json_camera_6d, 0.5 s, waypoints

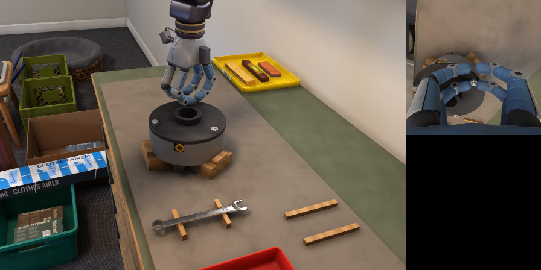R -33 -80 793, -5 82 56, 70 -37 61, 5, tips 18 -10 131, 18 11 131, -18 13 131, -18 -12 131. Base. Camera 483, 4 -83 -56
{"arm": {"position": [-0.033, -0.080, 0.793], "rotation": [-0.709, -0.425, 0.562, 0.703, -0.373, 0.605], "gripper": 0.005, "thumb": [0.018, -0.010, 0.131], "index": [0.018, 0.011, 0.131], "middle": [-0.018, 0.013, 0.131], "ring": [-0.018, -0.012, 0.131]}, "base": [0.000, 0.000, 0.000]}

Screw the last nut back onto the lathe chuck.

{"arm": {"position": [-0.035, -0.079, 0.793], "rotation": [-0.781, -0.382, 0.494, 0.623, -0.416, 0.663], "gripper": 0.000, "thumb": [0.018, -0.007, 0.129], "index": [0.018, 0.005, 0.129], "middle": [-0.018, 0.010, 0.129], "ring": [-0.018, -0.006, 0.129]}, "base": [0.000, 0.000, 0.000]}
